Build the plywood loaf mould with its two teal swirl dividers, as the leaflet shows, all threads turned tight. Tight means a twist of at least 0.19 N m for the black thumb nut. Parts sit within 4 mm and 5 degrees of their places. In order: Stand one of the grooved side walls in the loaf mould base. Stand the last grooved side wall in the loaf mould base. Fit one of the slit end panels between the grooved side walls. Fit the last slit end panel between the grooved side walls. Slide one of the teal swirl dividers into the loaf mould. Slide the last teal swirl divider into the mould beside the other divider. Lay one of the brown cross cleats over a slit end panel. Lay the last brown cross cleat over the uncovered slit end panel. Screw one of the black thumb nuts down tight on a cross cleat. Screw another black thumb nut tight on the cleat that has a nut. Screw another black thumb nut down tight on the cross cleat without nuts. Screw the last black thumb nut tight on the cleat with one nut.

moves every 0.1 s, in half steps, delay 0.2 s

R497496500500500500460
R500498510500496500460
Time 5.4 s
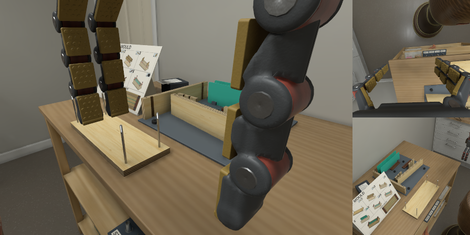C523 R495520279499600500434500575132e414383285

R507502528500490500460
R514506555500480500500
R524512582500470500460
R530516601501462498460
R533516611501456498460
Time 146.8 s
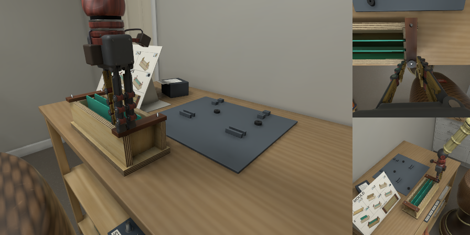C523 R467547354500600500578500437034e447390298

hold
R500498497500500500466
hold
hold
hold
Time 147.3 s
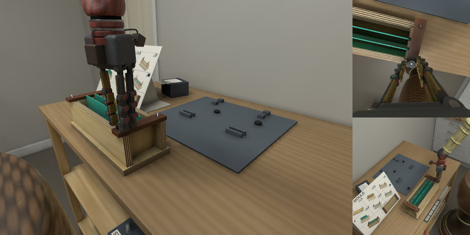C523 R467547354500600500585500447034e447390298

hold
hold
hold
hold
R500496497500510500500
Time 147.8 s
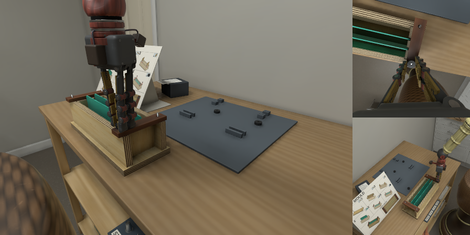C523 R468547353500600500585500447025e447390298

R500496497500552500500
R500496497500596500500
R500496497500618500500
R498496499502622501500
R497496498502624501500
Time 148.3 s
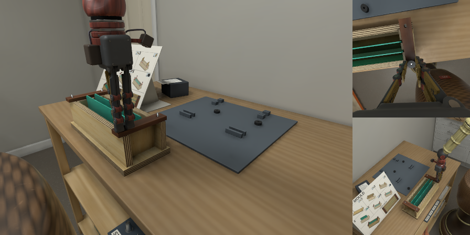C523 R468547353500600500553500415024e447390298

R497496498502624501500
R498496499502624501500
R498496499502624501500
R498496499502626501500
R497496500502626501500
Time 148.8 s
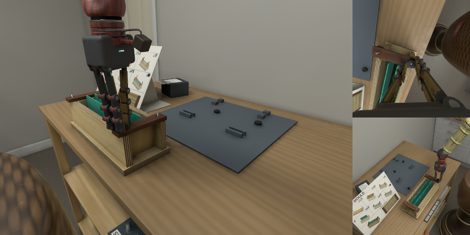C523 R468547353500600500447500415024e447390298

R497496500502624501500
R497496500502624501500
R497496500502624501500
R499496502502624501500
R499496502503624500500
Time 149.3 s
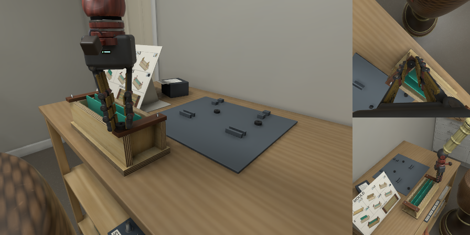C523 R468547353500600499401500512024e447390298

R499496502503624500500
R500496500502624501500
R500496500502624501500
R500496500503624500500
R500496500503624500500
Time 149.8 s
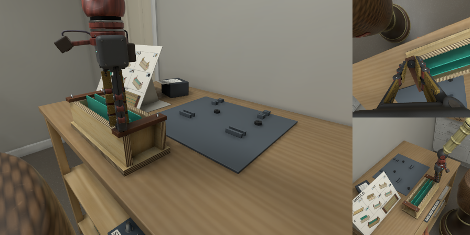C523 R467547353500600499468501595024e447390298

R500496500503624500500
R500496500503624500500
R500496500503624500500
R501496498503624500500
R501496498503624500500
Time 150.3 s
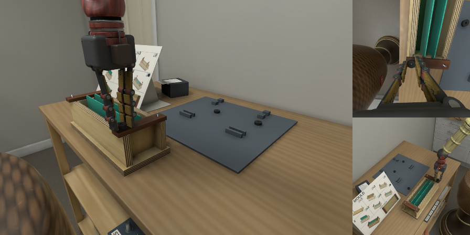C523 R467547353500600499572500570024e447390298

R501496498502616501500
R500496497500574500500
R500496497500528500500
hold
hold
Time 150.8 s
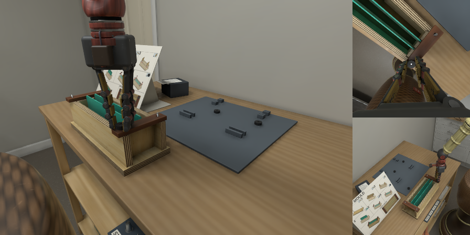C523 R468547353500600500599500488024e447390298

R500496497500500500510
hold
hold
hold
hold
hold
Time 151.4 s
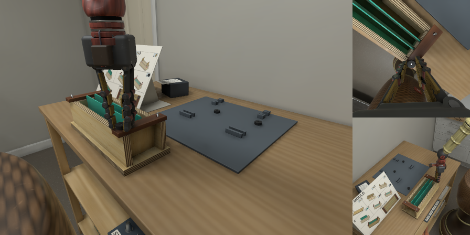C523 R468547354500600500599500487031e447390298

R500498497500472500500
R500498497500426500500
R500498497501390498500
R500496497501378498500
R500496497500376500500
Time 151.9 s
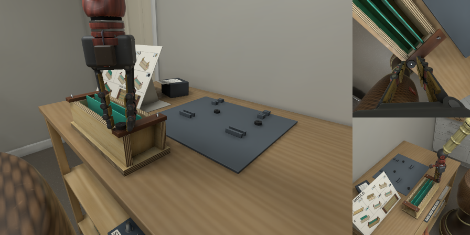C523 R467547354500600500599500512034e447390298

R500496497500376500500
R500498497500378500500
R501498496500378500500
R501498496500376500500
R500496497500376500500
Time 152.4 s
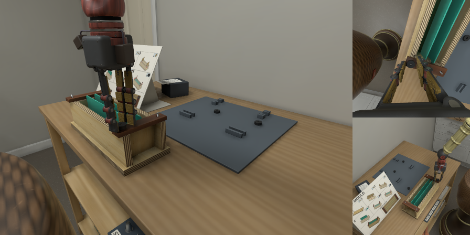C523 R467547354500600500533500594034e447390298

R500496497501376498500
R500496497501376498500
R500498497498404499500
R501498498500452500500
hold
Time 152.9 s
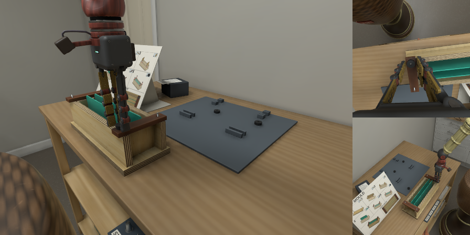C523 R467547353500600501429500570034e447390298

hold
hold
R498496496500500500466
hold
hold
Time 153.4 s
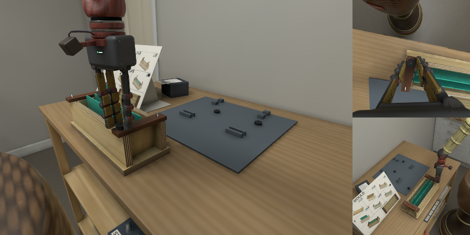C523 R468547354500600500416500554034e447390298

hold
hold
hold
hold
hold
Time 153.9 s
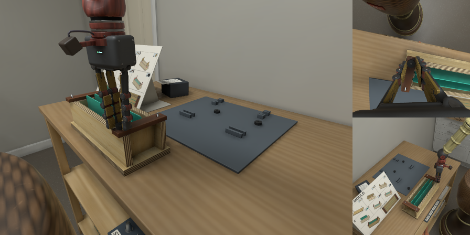C523 R468547353500600500416500554025e447390298

hold
hold
R498496499500524500500
R498496499500564500500
R498496499500594500500
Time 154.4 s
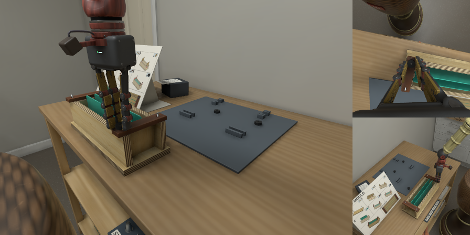C523 R468547353500600500416500555024e447390298

R498496499500604500500
R498496499502606501500
R498496499502608501500
R498496499502608501500
R498496499502606501500
